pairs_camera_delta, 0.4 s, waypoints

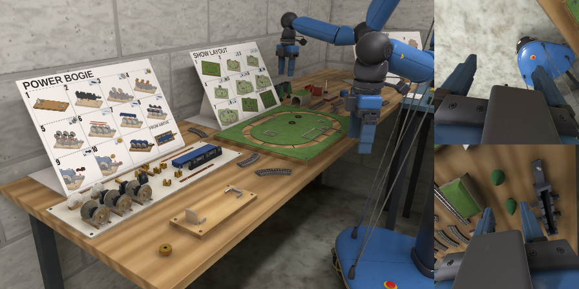R 312 -327 1704, 0 93 36, -63 -28 73, 44. L 352 -10 930, 0 93 38, 10 -37 92, 94. Base. Camera 460, 0 -93 -37

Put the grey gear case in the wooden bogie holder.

R: position x=-2 y=-23 z=+114 rotation rx=+0.5 ry=-10.8 rz=-4.1 | L: position x=+0 y=+0 z=+0
